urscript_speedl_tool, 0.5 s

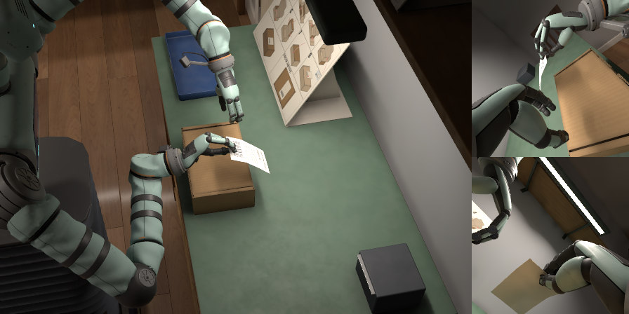R -23 1124 1015, 92 37 16, 36 -93 6, 0, tips 12 35 104, 17 43 105, 3 44 105. L -29 1155 1162, 1 100 -2, -49 2 87, 37, tips 13 -15 105, 18 -64 105, 3 -64 105. Base. Camera 2095, -1 75 66, 100 1 0

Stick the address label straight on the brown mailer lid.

speedl(in_tool([0.126, -0.041, -0.086, 0.09, 0.00, -0.01]), a=5) # right
rq_move(255) # right
set_thumb([0.000, 0.000, 0.000]) # right
set_index([0.000, 0.000, 0.000]) # right
set_middle([0.000, 0.000, 0.000]) # right
speedl(in_tool([0.000, 0.001, 0.000, 0.00, 0.00, 0.00]), a=5) # left
rq_move(139) # left
set_thumb([0.000, 0.000, 0.000]) # left
set_index([0.000, 0.000, 0.000]) # left
set_middle([0.000, 0.000, 0.000]) # left
set_base([0.000, 0.000, 0.000])
